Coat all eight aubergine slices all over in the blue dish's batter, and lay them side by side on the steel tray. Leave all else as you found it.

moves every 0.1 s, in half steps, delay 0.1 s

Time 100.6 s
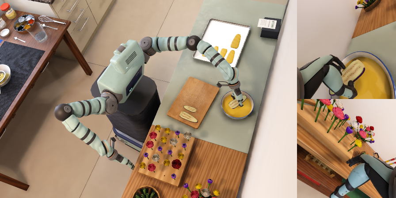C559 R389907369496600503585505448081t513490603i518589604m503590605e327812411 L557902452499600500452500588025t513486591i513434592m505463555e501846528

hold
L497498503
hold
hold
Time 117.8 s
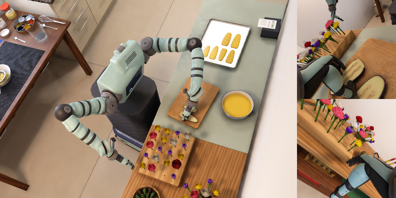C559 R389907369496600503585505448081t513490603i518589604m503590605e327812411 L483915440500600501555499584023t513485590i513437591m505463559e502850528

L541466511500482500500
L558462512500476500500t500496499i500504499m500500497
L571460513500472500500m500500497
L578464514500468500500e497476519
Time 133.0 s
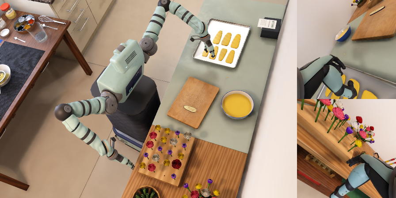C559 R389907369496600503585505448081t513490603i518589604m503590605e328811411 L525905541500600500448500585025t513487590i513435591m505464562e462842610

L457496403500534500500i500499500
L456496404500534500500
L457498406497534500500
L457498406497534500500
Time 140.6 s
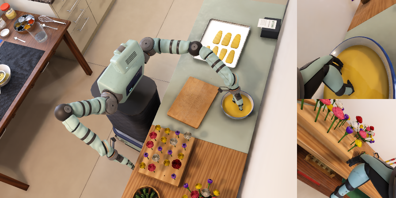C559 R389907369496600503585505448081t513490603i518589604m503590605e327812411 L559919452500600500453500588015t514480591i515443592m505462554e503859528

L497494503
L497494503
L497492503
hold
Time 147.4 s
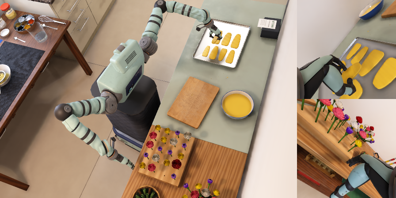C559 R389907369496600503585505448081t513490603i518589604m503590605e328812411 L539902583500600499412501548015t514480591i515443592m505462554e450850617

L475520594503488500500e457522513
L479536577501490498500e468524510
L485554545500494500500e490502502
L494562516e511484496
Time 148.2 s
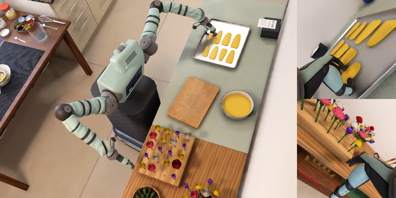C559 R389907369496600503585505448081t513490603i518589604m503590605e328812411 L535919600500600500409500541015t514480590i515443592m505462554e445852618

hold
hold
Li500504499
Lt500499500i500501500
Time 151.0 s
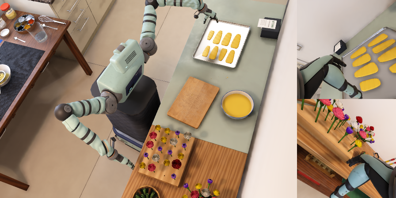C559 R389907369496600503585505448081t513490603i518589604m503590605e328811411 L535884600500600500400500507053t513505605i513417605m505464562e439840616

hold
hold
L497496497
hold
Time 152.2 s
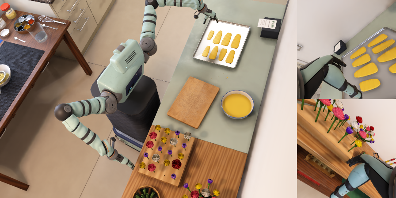C559 R389907369496600503585505448081t513490603i518589604m503590605e328811411 L535884599500600500400500508053t513505605i513417605m505464562e439840616

hold
hold
hold
hold
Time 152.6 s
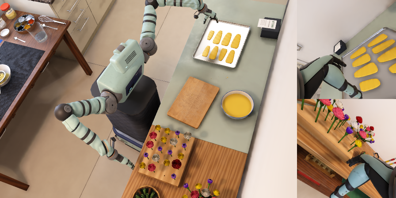C559 R389907369496600503585505448081t513490603i518589604m503590605e328811411 L535884599500600500400500508053t513505605i513417605m505464562e439840616

hold
hold
hold
hold
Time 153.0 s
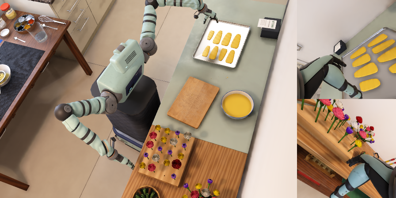C559 R389907369496600503585505448081t513490603i518589604m503590605e328811411 L535884599500600500400500508053t513505605i513417605m505464562e439840616

done
